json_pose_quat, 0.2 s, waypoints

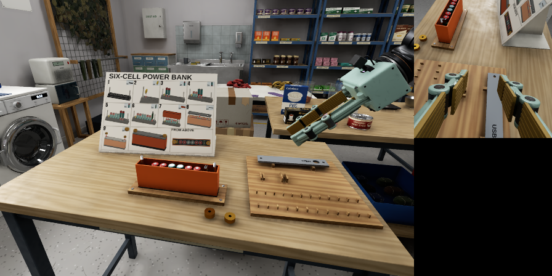R 403 -724 139, 73 2 -68, 2 -100 0, 56. Base. Camera 552 -119 363, 17 -90 -40, -98 -19 1
{"arm": {"position": [0.403, -0.724, 0.139], "rotation": [0.004, -0.917, -0.011, -0.399], "gripper": 0.056}, "base": [0.000, 0.000, 0.000]}

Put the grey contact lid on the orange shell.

{"arm": {"position": [0.368, -0.754, 0.114], "rotation": [0.001, -0.921, -0.012, -0.390]}}
